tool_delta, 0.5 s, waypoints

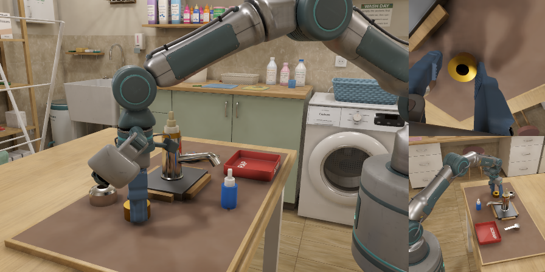R -124 322 589, 0 100 0, 25 0 -97, 66. Camera 354, 0 26 96, 100 -1 0

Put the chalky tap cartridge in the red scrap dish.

R511488386500493507500
